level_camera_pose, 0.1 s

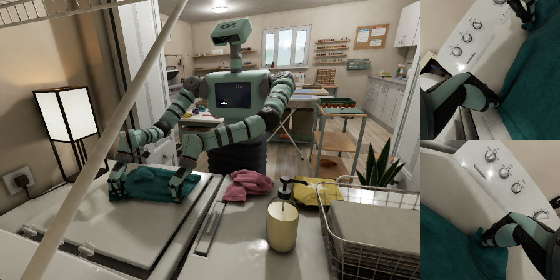R -356 431 641, -1 100 -4, -38 -4 -92, 0, tips 13 35 106, 19 44 106, 3 40 105. L -138 441 604, -2 100 -3, 55 4 83, 0, tips 13 -33 105, 18 -43 106, 2 -39 104. Base. Camera 470, -2 35 94, 100 6 0
R411608410499600496462496408000t500500500i500500500m500500500 L466610401498600497555504583000t500500500i500500500m500500500 B500500500

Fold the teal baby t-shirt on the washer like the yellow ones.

R412605412498600493462493408000t502527489i497481491m502492496 L466609402497600493555507583000t502476489i498517492m502504497
